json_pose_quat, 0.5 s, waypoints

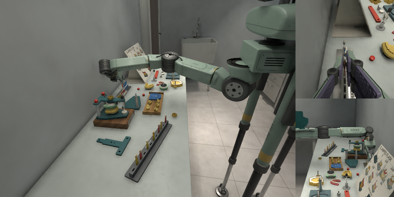R 909 -237 109, 5 -79 -62, -100 -6 0, 6. Base. Camera 427 691 503, 26 -84 -48, -96 -27 -5
{"arm": {"position": [0.909, -0.237, 0.109], "rotation": [0.299, 0.654, -0.616, 0.320], "gripper": 0.006}, "base": [0.000, 0.000, 0.000]}

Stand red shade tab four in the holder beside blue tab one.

{"arm": {"position": [0.910, -0.236, 0.100], "rotation": [0.299, 0.656, -0.615, 0.318], "gripper": 0.000}}
